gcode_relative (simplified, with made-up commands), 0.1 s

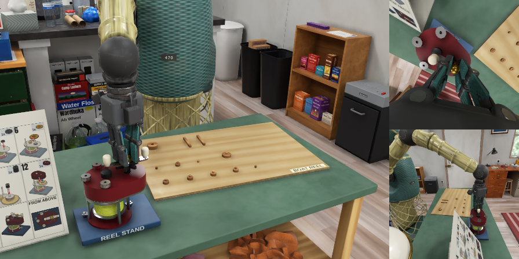R 929 -80 182, 0 1 -100, -63 77 0, 18. Camera 1755 49 631, -91 3 -42, 3 100 2

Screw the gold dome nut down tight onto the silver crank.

G91 G1 X0.0 Y0.0 Z0.0 A0.0 B0.0 C-2.1 S9.0
